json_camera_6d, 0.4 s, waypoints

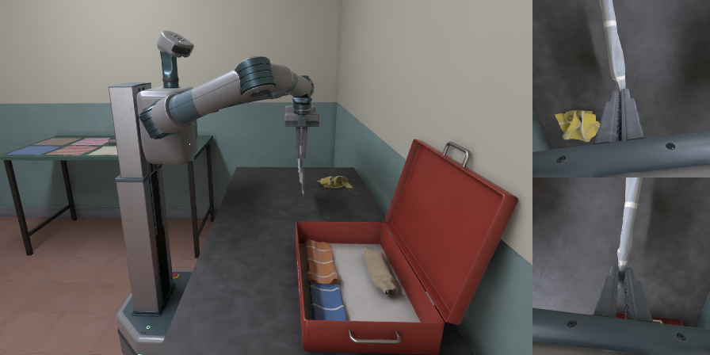R 138 -89 1443, 1 94 34, 100 1 -7, 10. L 150 -154 1639, 0 96 29, -100 -1 6, 3. Base. Camera 625, -1 -95 -31
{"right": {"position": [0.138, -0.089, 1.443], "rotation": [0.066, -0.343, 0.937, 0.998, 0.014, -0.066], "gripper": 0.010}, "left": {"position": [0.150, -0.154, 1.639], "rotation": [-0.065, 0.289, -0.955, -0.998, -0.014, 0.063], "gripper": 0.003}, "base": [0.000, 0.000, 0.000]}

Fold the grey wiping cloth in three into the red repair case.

{"right": {"position": [0.147, -0.121, 1.430], "rotation": [0.051, -0.342, 0.938, 0.999, 0.010, -0.051], "gripper": 0.007}, "left": {"position": [0.157, -0.185, 1.625], "rotation": [-0.057, 0.290, -0.955, -0.998, -0.013, 0.056], "gripper": 0.000}, "base": [0.000, 0.000, 0.000]}
